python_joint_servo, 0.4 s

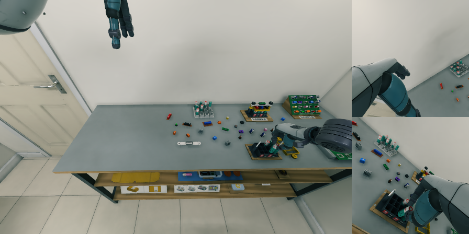R joints 57 96 -61 124 44 -43 50, 533 -514 111, 0 -12 -99, 100 1 0, 3, tips 22 41 152, 25 74 154, 9 56 78. L joints 111 42 -50 113 69 -111 57, 655 159 553, 0 0 -100, -100 0 0, 119, tips 21 14 152, 30 -130 154, 6 -130 154. Torso joints 497. Base. Camera 187 -1 647, 72 -1 -70, -2 -100 0
right.servo_j([0.997, 1.681, -1.063, 2.172, 0.773, -0.745, 0.878])
right.gripper.move(0.003)
right.move_thumb(0.022, 0.041, 0.152)
right.move_index(0.025, 0.074, 0.154)
right.move_middle(0.009, 0.056, 0.078)
left.servo_j([1.929, 0.737, -0.875, 1.974, 1.204, -1.940, 1.000])
left.gripper.move(0.119)
left.move_thumb(0.021, 0.014, 0.152)
left.move_index(0.030, -0.130, 0.154)
left.move_middle(0.006, -0.130, 0.154)
torso.move(0.497)
base.move(0.000, 0.000, 0.000)

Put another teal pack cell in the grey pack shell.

right.servo_j([0.963, 1.645, -1.098, 2.144, 0.675, -0.716, 0.941])
right.gripper.move(0.004)
right.move_thumb(0.022, 0.040, 0.152)
right.move_index(0.025, 0.075, 0.154)
